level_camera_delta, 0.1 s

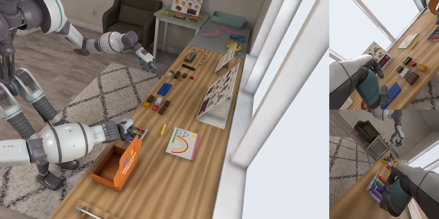R -85 881 766, 31 94 16, 27 -24 93, 0, tips 24 44 133, 27 71 135, 9 56 79. L -8 751 1235, 32 95 4, -80 25 55, 13, tips 24 -35 133, 26 -82 135, 9 -55 93. Base. Camera 916, 8 66 75, 99 -12 0

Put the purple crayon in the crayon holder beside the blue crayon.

R498511500503500500500t501504498i501494497m500500501 L500500500500500500501t500501500i499500500m500500500 B500500500
